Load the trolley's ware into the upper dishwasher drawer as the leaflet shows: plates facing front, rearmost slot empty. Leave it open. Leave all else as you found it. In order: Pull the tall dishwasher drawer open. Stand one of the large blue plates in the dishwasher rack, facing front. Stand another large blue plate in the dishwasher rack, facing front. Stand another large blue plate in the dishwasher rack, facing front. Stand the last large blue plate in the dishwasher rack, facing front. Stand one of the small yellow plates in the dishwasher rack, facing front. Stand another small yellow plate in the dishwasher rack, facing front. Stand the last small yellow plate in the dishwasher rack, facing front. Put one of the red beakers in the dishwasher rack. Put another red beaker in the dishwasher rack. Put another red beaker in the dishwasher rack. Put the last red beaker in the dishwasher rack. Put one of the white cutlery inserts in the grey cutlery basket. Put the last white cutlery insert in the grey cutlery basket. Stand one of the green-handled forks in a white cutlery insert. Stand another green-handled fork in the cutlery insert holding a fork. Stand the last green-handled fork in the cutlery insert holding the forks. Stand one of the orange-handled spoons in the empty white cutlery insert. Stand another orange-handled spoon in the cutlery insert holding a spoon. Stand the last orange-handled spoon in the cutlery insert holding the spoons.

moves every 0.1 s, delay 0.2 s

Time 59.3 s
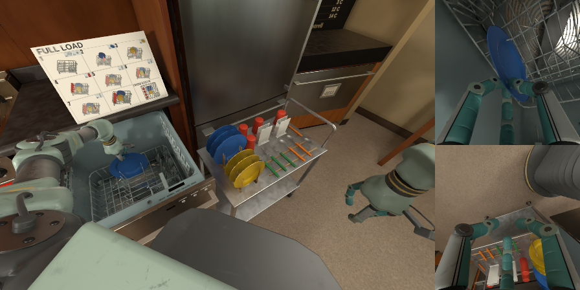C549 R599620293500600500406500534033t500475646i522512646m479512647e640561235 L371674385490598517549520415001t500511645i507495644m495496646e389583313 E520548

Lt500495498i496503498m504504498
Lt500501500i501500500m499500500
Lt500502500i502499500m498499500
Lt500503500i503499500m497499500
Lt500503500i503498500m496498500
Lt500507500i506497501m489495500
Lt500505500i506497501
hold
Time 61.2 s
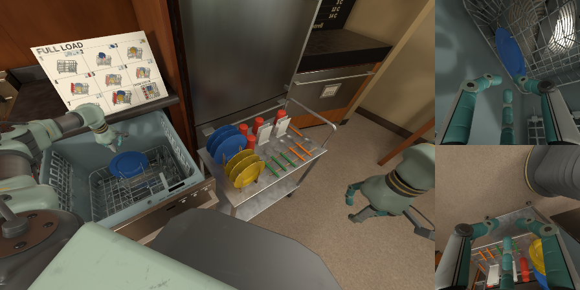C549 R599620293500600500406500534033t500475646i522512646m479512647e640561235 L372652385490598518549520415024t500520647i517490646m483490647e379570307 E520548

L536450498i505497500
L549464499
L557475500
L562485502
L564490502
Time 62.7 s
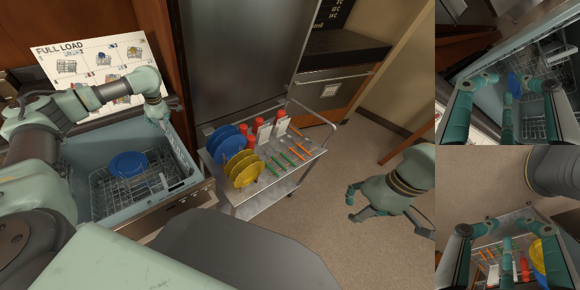C549 R599620293500600500406500534033t500475646i522512646m479512647e640561235 L440620386490598517549520415036t500526647i522487646m478487647e396562325 E520548

L564498499
L564500498
L564500497501500500500
L563501497
L563501497
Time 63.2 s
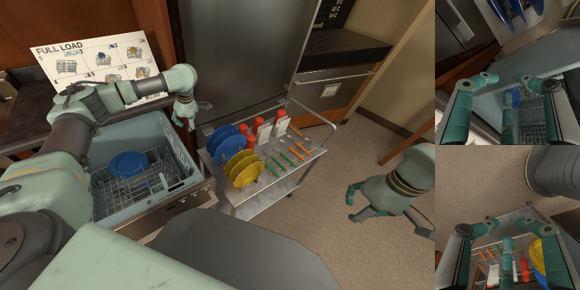C549 R599620293500600500406500534033t500475646i522512646m479512647e640561235 L469620386490598517549520415036t500526647i522487646m478487647e416562336 E520548

L563501498
L563501497
L561502497
L553501497
L542501498
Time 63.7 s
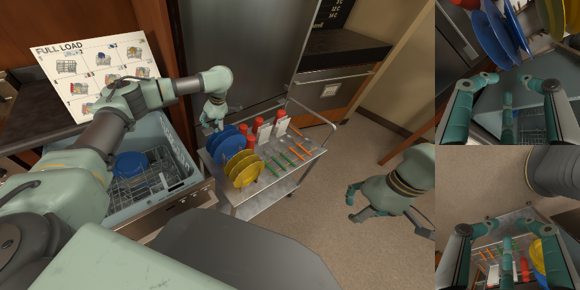C549 R599620293500600500406500534033t500475646i522512646m479512647e639561235 L497621385489598518549521416036t500526647i522487646m478487647e441561342 E520548

L525500498
L511499499
hold
hold
hold
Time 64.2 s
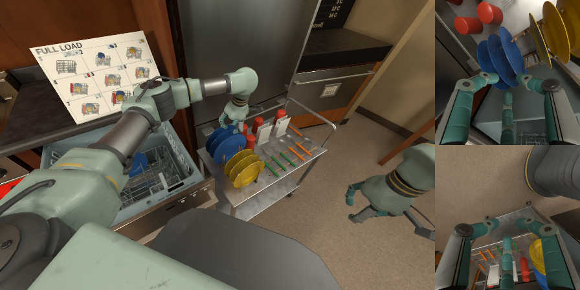C549 R599620293500600500406500534033t500475646i522512646m479512647e639561235 L514622385489598518549521416036t500526647i522487646m478487647e457562342 E520548

L499499499
hold
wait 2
L498511499
L498524499t500495500i497502500m504502500
L498533499t500494500i496502500m505503500
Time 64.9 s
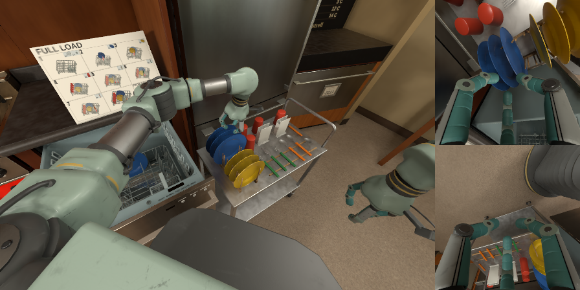C549 R599620293500600500406500534033t500475646i522512646m479512647e639561235 L515622385490598518549521416036t500526647i522487646m478487647e458562342 E520548

L499530499t500494500i496502500m505503500
L499525499t500498499i499501499m502501499
L500520498t500495498i495503498m506503497
L500513497t500496500i498502500m504502500
L501506496i497501501
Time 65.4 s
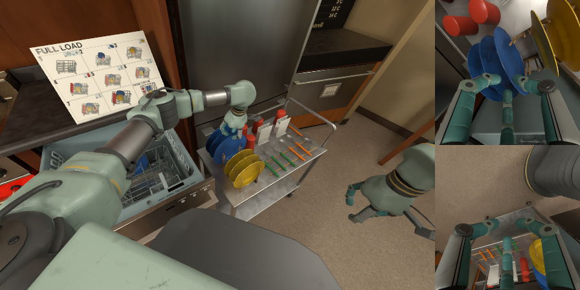C549 R599620293500600500406500534033t500475646i522512646m479512647e639561235 L515634385490598518549521415025t500520647i519489646m483490647e459569341 E520548

Lt500497501i498501501m502501501
Li497502500m502501500
L498498499500499500500t500498499m503502499
Lt500494498i493504497m507505497
Lt500495500i496502500m504502500
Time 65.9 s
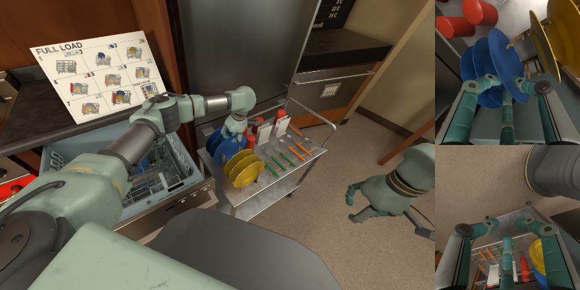C549 R599620293500600500406500534033t500475646i522512646m479512647e639561235 L515638384490598518549521416015t500515647i515491646m487492647e459571340 E520548

Lm503502501
Lt500501500i502499501m499500500
Lt500496497i496503497m505504496
L499499499t500491495i490507493m511508492
Lt500488493i486508491m514509490
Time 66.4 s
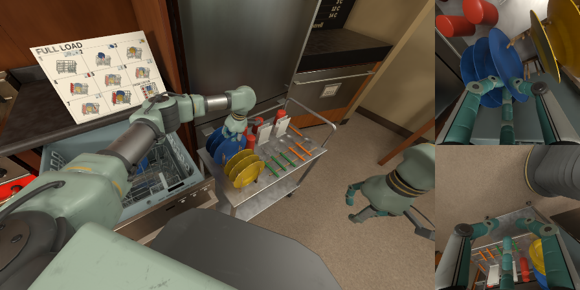C549 R599620293500600500406500534033t500475646i522512646m479512647e639561235 L515637384489598518550521416007t500511647i511493646m491494647e459571340 E520548

Li490507494m512508493
L499493499t500488494m510508493
L499483498m510509493
L499470499
L498459499
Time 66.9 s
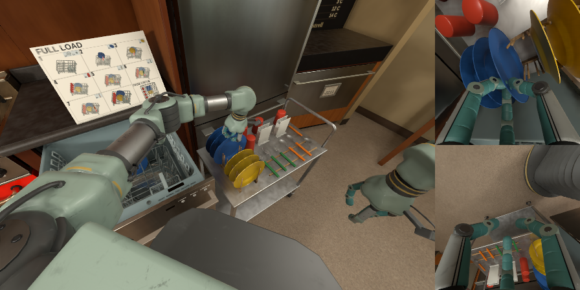C549 R599620293500600500406500534033t500475646i522512646m479512647e639561235 L515637384489598518550521416001t500510645i507495644m494495644e459571340 E520548

L499449499
L498441499e500471503
L499442499e502469502
L498450499t500488493i493507495m509510493
L499466499
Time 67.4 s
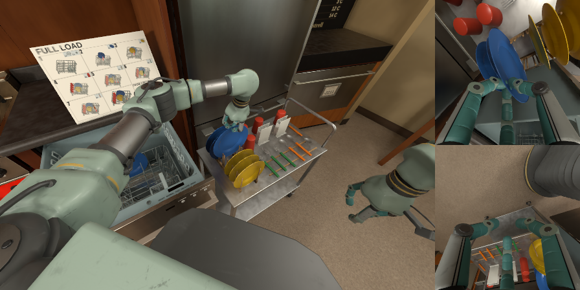C549 R599620293500600500406500534033t500475646i522512646m479512647e639561235 L515620384490598518550521416001t500510646i507495644m494495644e458561342 E520548

hold
L499493499
L498498499
hold
hold
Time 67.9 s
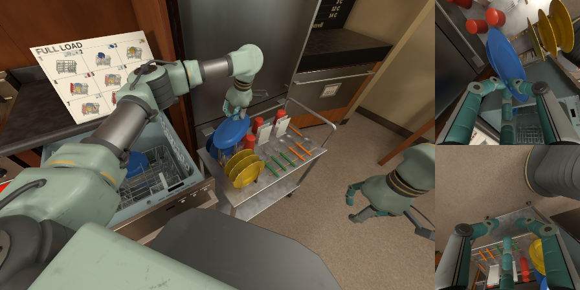C549 R599620293500600500406500534033t500475646i522512646m479512647e639561235 L515606384489598518550521416001t500510646i507495644m494495644e458552342 E520548

L489486493t500487493i494508496m508511493
L479473487500501500500
L467459481
L460456479
L454457479
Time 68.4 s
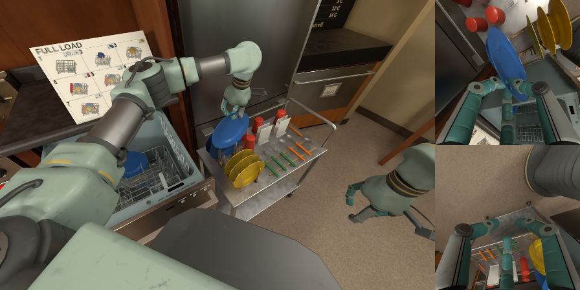C549 R599620293500600500406500534033t500475646i522512646m479512647e639561234 L512602382489598518550521416001t500510646i507496644m494496644e454549342 E520548

L449462482
L443471486500500500500e448485490
L438479490501500501500e447493488
L435487494e447500486
L434492496501500502500e447504483
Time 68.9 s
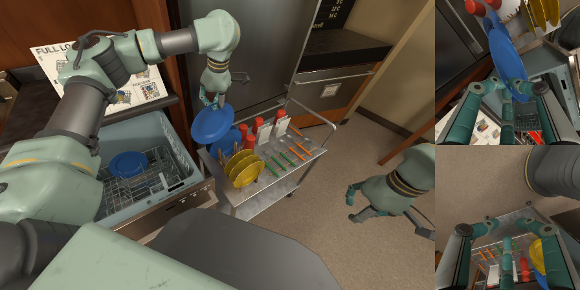C549 R599620293500600500406500534033t500475646i522512646m479512647e639561235 L492586374490598519549521415001t500510646i507496644m494496644e432537340 E520548

L434495498502500502500
L434496499i495507496m508511493
L434498499502500501500
L434500499502500501500
L435504499
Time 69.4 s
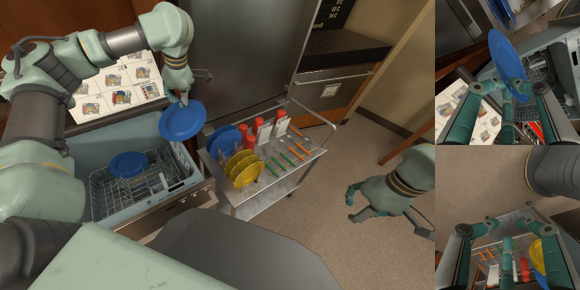C549 R599620293500600500406500534033t500475646i522512646m479512647e640561235 L464583373488597521548525416001t500510646i507496644m494496644e407538332 E520548

L436508499501500502500
L437512500t500486492i496507496m507511493
L438516500501500501500
L439520501
L440524501
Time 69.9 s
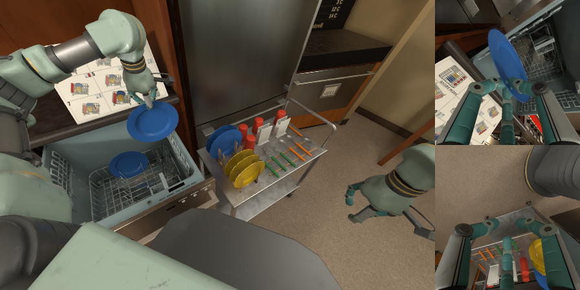C549 R599620293500600500406500534033t500475646i522512646m479512647e640561235 L434585373487596523548527416001t500510646i507496644m494496644e387544318 E520548

L441526502
L442527502i497507497m507512494
L443528502
L443529501
L446533501
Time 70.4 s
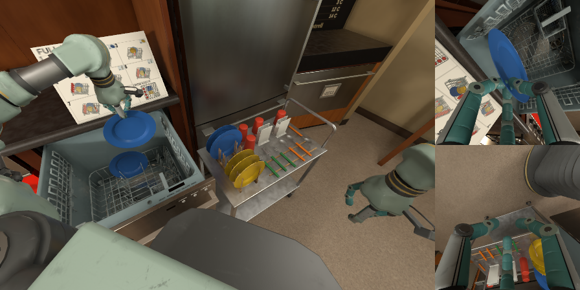C549 R599620293500600500406500534033t500475646i522512646m479512647e640561235 L408597375487596524548527417001t500510646i507496644m494496644e375551304 E520548

L450537501
L460542501
L470545500
L480548499
L488550499i498507497m506512493
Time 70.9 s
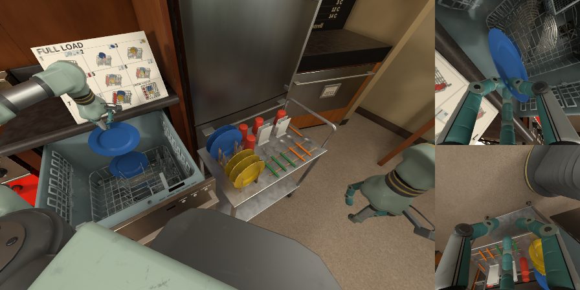C549 R599620293500600500406500534033t500475646i522512646m479512647e640561235 L384613376487596524548527417001t500510646i507496644m494496645e369554295 E520548

L495551499
L499551499
L500551498
L501552499
L500552499499500500500
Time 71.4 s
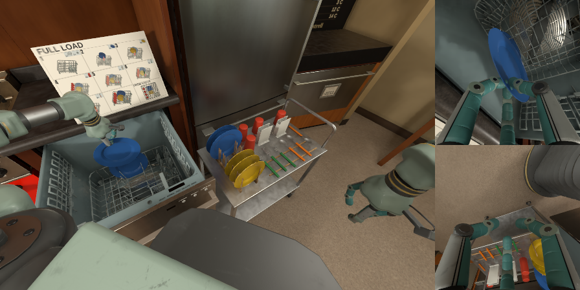C549 R599620293500600500406500534033t500475646i522512646m479512647e640561235 L378637376487596524548527417001t500510646i507496644m494496645e370558297 E520548

L500551501498500499500
L499549502497500498500
L499545503496500497500
L499535502
L500523501498500499500t500485491i498507498
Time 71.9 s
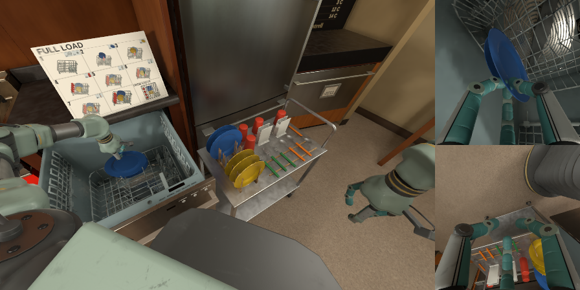C549 R599620293500600500406500534033t500475646i522512646m479512647e640561235 L378661377488597521548525416001t500511646i507496644m494496645e376567304 E520548

L500514500499500500500
L501510499
L500506499
hold
hold
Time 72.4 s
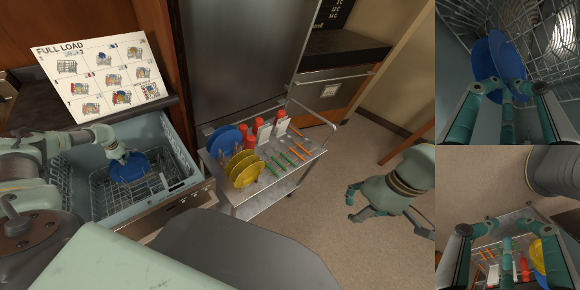C549 R599620293500600500406500534033t500475646i522512646m479512647e640561235 L377673378490598518549520415001t500510646i508496645m494496645e382575309 E520548

hold
L500499499500500500500
hold
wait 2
Lt500487493i498505498m505509495
Lt500495497i499503499m502504498
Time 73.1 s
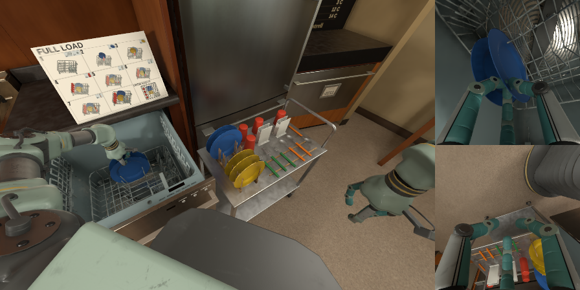C549 R599620293500600500406500534033t500475646i522512646m479512647e640561235 L377674378490598518549521415002t500510646i507495645m494496644e382576309 E520548

Lt500501500i501500500m499500500
Lt500502500i502499500m498499500
Lt500503500i503499500m497499500
Lt500503500i504498500m496498500
Lt500507500i508496501m492496501
Lt500505500
Li505497502m494497502
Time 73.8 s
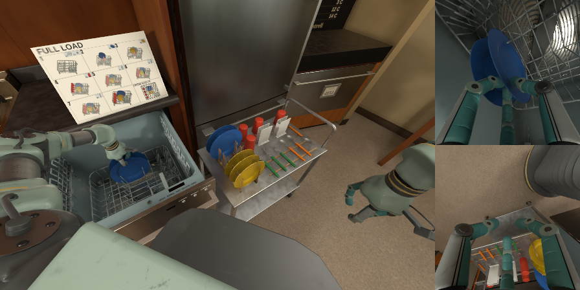C549 R599620293500600500406500534033t500475646i522512646m479512647e640561235 L377674378490598518549520415010t500515646i510494644m490494645e382576309 E520548

hold
L500497499t500501501m498499501
L500488499i501500500
L501475498
L501459497
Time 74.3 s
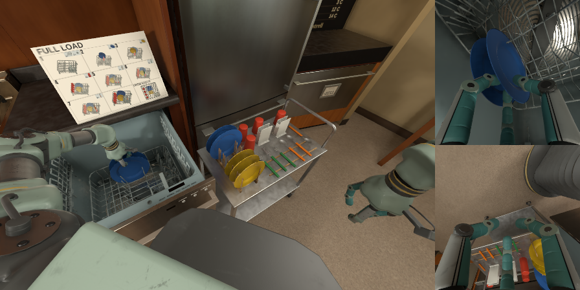C549 R599620293500600500406500534033t500475646i522512646m479512647e640561235 L377674378490598518549520415023t500520646i517490647m484490646e382576309 E520548

L502449497
L502441496
L503437496
L506435496
L512436497t500502500i502499500m497499500
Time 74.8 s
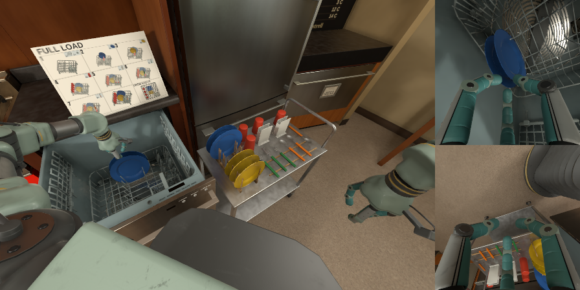C549 R599620293500600500406500534033t500475646i522512646m479512647e640561235 L378654377490598518549521415024t500520647i517490646m483490647e376567304 E520548

L524443500t500506500i505497500m494497500
L537451503
L550464506
L558476508
L563485509
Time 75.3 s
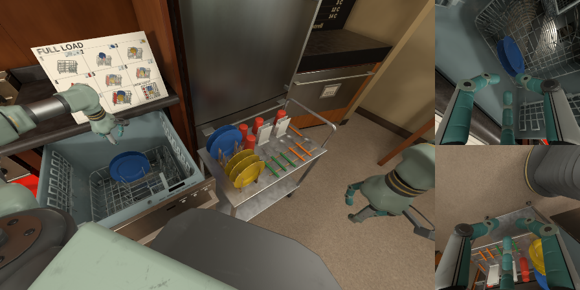C549 R599620293500600500406500534033t500475646i522512646m479512647e640561235 L387629377490598518549521415034t500525647i521488646m478488647e372558300 E520548

L564490509e524502531
L564491509
L563491509500499500500
L563491509
L563492509
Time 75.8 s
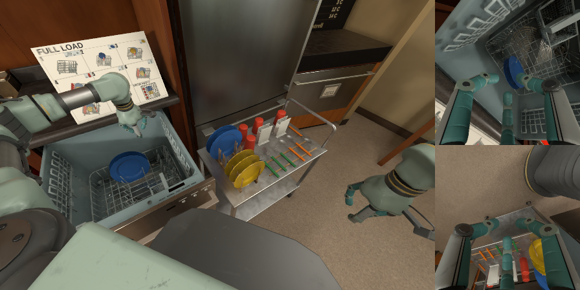C549 R599620293500600500406500534033t500475646i522512646m479512647e640561235 L415624382490598518549521415036t500526647i522487646m477487647e380559311 E520548

L564493509
L564493509
L564494508
L564495508
L563497507
